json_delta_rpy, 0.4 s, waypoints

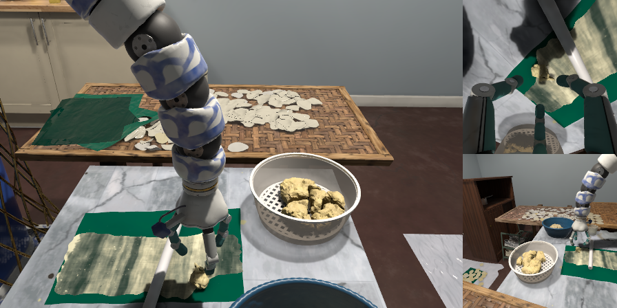R 701 -471 793, 0 0 -100, -34 94 0, 63, tips 0 -39 147, 34 20 147, -34 20 147. Camera 759 -979 1308, -1 86 -51, 100 2 1

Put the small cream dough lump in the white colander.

{"arm": {"position": {"x": -8.9, "y": -11.7, "z": -8.1}, "rotation": {"roll": -0.4, "pitch": -0.2, "yaw": 0.3}, "thumb": {"thumb_x": 0.0, "thumb_y": -0.7, "thumb_z": -0.2}, "index": {"index_x": 0.6, "index_y": 0.0, "index_z": 0.1}, "middle": {"middle_x": -0.5, "middle_y": 0.0, "middle_z": 0.1}}}
